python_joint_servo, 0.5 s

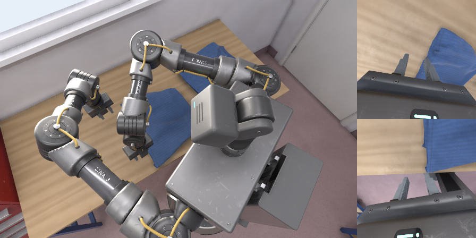R joints 103 -16 -105 107 -63 3 50, 340 113 159, 1 12 -99, -29 -95 -11, 41. L joints 100 1 -115 69 -68 18 -37, 601 51 156, 1 -4 -100, -29 -96 3, 40. Torso joints 765. Base. Camera 69 194 1021, 24 -33 -91, -83 -56 -2
right.servo_j([1.802, -0.285, -1.833, 1.866, -1.101, 0.048, 0.872])
right.gripper.move(0.041)
left.servo_j([1.745, 0.013, -2.010, 1.199, -1.180, 0.318, -0.649])
left.gripper.move(0.040)
torso.move(0.765)
base.move(0.000, 0.000, 0.000)

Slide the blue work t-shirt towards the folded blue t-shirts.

right.servo_j([1.691, -0.323, -1.893, 1.816, -1.104, 0.070, 0.925])
right.gripper.move(0.038)
left.servo_j([1.662, -0.128, -2.056, 0.991, -1.078, 0.308, -0.741])
left.gripper.move(0.037)
